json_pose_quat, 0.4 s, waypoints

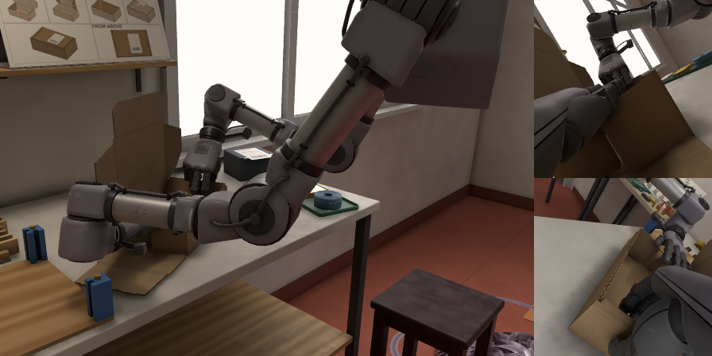R 490 -143 48, 4 1 -100, -3 100 0, 20, tips 15 35 124, 23 70 124, 5 70 123, -12 44 56, -28 40 51. L 509 75 14, -7 -58 -81, -11 81 -58, 29, tips 54 -105 74, 30 -143 97, 5 -154 102, -20 -145 97, -45 -126 79. Base. Camera 9 912 472, 28 -91 -31, -95 -30 3
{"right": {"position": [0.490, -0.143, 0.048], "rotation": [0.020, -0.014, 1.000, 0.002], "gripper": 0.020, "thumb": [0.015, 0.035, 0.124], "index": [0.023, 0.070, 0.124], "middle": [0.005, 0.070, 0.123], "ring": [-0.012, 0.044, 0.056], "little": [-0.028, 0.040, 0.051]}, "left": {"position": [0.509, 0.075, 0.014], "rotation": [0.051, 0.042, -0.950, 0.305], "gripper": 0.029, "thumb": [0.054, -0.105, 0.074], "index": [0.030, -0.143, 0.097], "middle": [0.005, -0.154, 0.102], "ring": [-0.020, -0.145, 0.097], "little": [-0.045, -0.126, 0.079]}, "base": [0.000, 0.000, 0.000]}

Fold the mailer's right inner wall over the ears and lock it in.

{"right": {"position": [0.482, -0.146, 0.027], "rotation": [-0.002, -0.004, 1.000, 0.016], "gripper": 0.005, "thumb": [0.021, 0.075, 0.102], "index": [0.022, 0.056, 0.120], "middle": [0.005, 0.060, 0.119], "ring": [-0.012, 0.043, 0.056]}, "left": {"position": [0.505, 0.074, 0.008], "rotation": [0.055, 0.043, -0.950, 0.305], "thumb": [0.056, -0.104, 0.075], "ring": [-0.020, -0.144, 0.098], "little": [-0.044, -0.121, 0.086]}}
